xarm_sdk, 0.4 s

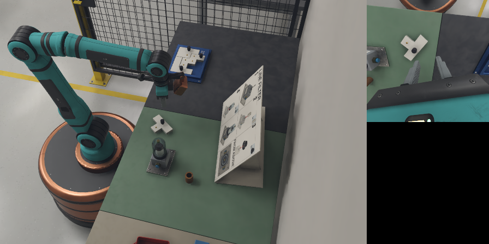R 457 37 970, 0 1 -100, -33 95 1, 41. Base. Camera 899 -1000 2285, -20 57 -80, 96 28 -4
arm.set_servo_cartesian([457.4, 36.9, 969.9, 179.3, 0.2, -161.0])
arm.set_gripper_position(316)
base.move(0.0, 0.0, 0.0)

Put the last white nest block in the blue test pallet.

arm.set_servo_cartesian([459.3, -12.2, 924.6, 179.9, 0.2, -156.6])
base.move(0.0, 0.1, 0.0)
